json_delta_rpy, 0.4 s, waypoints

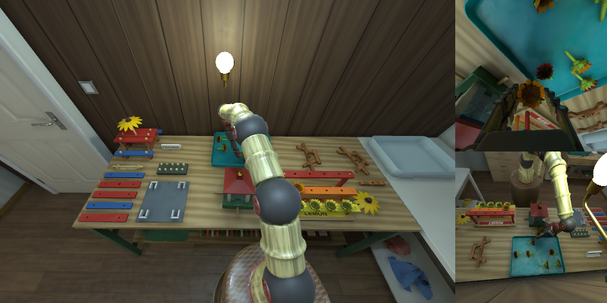R 684 -171 134, -36 -25 -90, 56 -83 1, 56. Base. Camera 55 162 926, 62 -24 -75, -35 -94 0

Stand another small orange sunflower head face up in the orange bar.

{"arm": {"position": {"x": -88.9, "y": -76.2, "z": 57.5}, "rotation": {"roll": 5.5, "pitch": -8.0, "yaw": -24.1}, "grip": 0.40}, "base": {"forward": 0.0, "left": -0.1, "turn_left": 0.0}}
